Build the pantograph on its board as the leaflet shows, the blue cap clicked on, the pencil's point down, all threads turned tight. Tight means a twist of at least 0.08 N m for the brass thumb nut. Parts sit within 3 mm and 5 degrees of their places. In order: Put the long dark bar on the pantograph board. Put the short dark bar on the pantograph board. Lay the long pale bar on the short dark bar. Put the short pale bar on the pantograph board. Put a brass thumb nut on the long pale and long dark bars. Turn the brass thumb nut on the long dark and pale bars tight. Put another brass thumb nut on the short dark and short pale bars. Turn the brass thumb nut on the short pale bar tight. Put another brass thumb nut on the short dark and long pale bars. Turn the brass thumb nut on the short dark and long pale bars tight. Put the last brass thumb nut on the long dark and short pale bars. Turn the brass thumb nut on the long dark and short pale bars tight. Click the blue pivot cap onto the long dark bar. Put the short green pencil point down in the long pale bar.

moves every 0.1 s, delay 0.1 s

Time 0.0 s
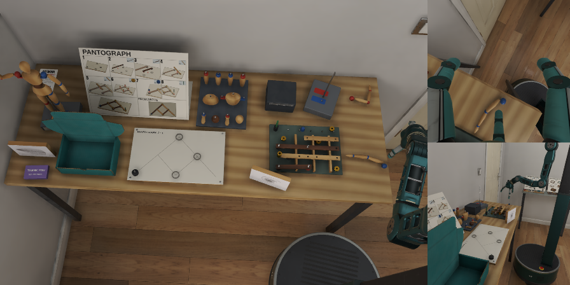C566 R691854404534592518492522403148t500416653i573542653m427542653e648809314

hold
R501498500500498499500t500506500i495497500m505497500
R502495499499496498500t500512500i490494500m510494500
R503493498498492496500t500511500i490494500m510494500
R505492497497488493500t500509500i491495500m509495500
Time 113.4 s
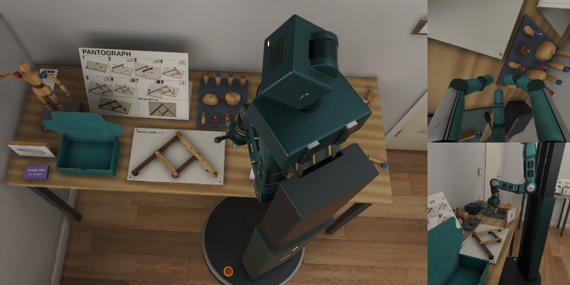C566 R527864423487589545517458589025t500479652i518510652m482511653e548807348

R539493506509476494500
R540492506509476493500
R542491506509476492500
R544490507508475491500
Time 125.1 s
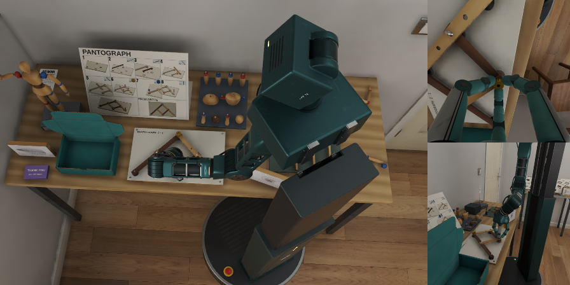C566 R466872384500600501453501411016t500484652i514508653m486508652e524806366

R500491500500496500500t500499500i501501500m499501500
R500488500500494500500t500498500i502501500m498501500
R500488500500493500500t500498500i502501500m498501500
R500493500500495500500i503501500
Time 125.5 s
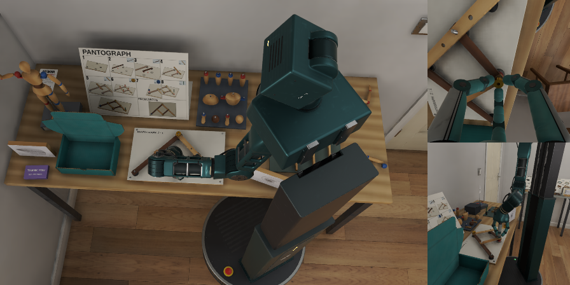C566 R466869384500600500459500409019t500482653i516509653m485509653e525807366

hold
R500500500500499500500
hold
hold
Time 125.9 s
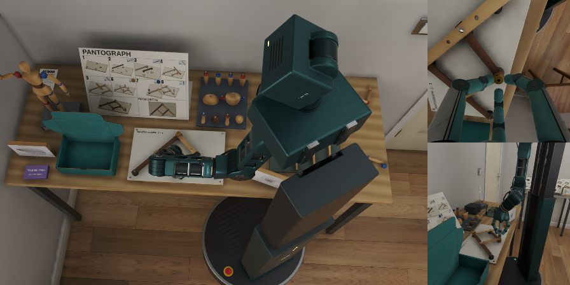C566 R466867384500600500463500407023t500480653i518510653m483510653e526807366

R500500502491492503500t500504500i496498500m503498500
R500500503482484506500t500506500i494497500m505497500
R501500505477480507500
R500501504477479505500t500506499i494496499m505497499
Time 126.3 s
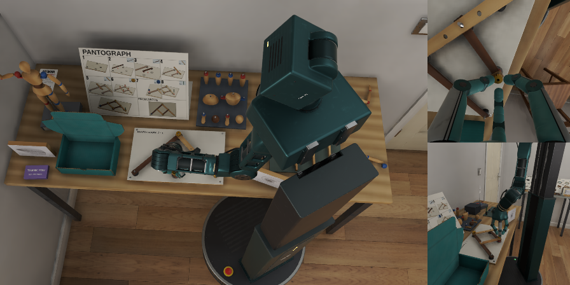C566 R466867384497599488473487404018t500483653i516509653m485509653e529807367

R499502504476479503500t500506499i494497499m505497499
R498502503478479501500t500505500i494497500m505497500
R498501502486479500500t500504500i495497500m504498500
R498502501495480500500t500504500i495497500m504498500
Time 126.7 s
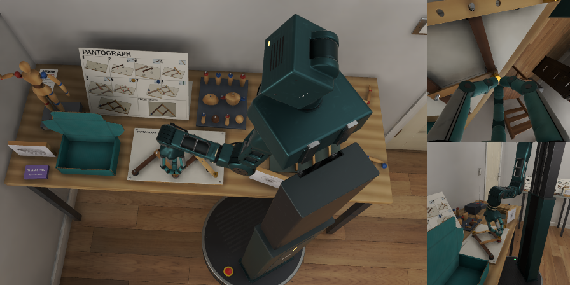C566 R466867384502589455502455411004t500490652i509505653m491505652e528807372

R500507500499487500500t500501500i498499499m501499499
R501511499500499500500t500504498i494496496m506497497
R503510499500524500500t500504498i492495495m508496496
R505508498500548500500t500501500i493496496m506496497
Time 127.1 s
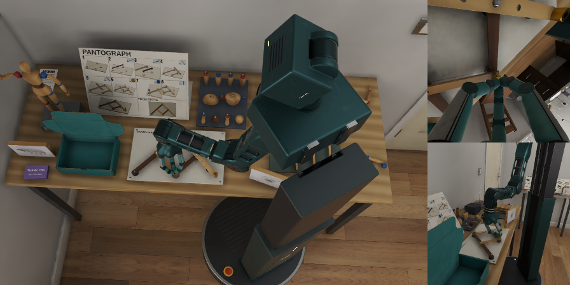C566 R466869385510587452518451415000t500495651i508504653m492505653e524806374

R506507496500561500500t500502500i491495496m508496496
R505507495500564499500t500505498i487493493m512493493
R504507495499564499500t500506497i486492492m513493492
R502507494499564499500
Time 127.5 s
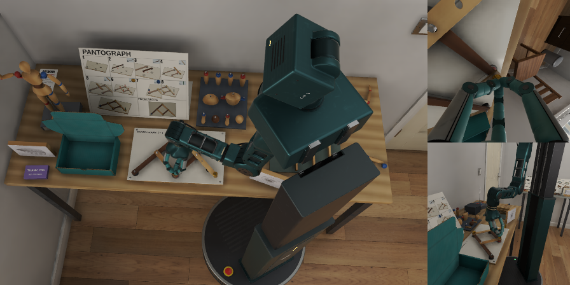C566 R467869385474587458456450425000t500495651i507504653m492504653e534808370

R501507494499563499500
R501507495499561499500
R500507495499560499500t500503499i491495495m508495496
R499507495499559499500
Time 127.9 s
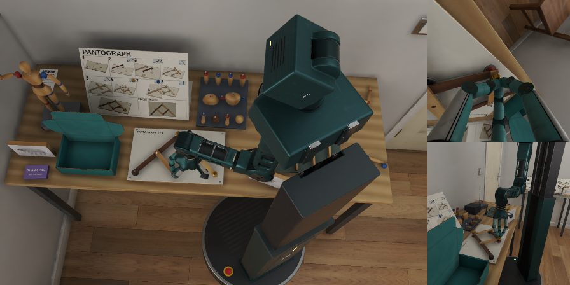C566 R467869384450586493415449486000t500495650i507504653m493504652e543809366

R498507495499559499500
R497507496498560499500
R496507497498561499500
R496507498498562500500m509495495
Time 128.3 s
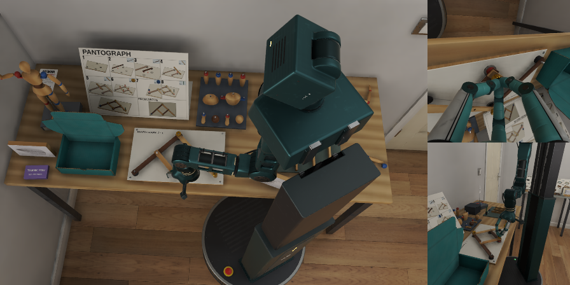C566 R467869383461586532432449553000t500495650i507504653m492504653e542809366

R496507499498563500500t500504499i489494494m510494494
R496507500498564500500i488493493m511493493
R496507502498564500500t500505498i487492492m512493492
R496507503499564500500m513493492
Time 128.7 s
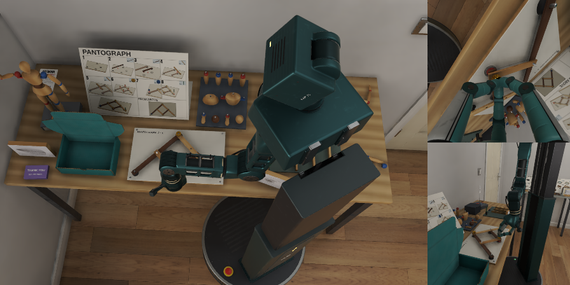C566 R466869383499587550498450587000t500496650i507504653m493504653e532808366

R497507504499564500500
R498507505499564500500
R499507505499563500500
R501507506500563500500
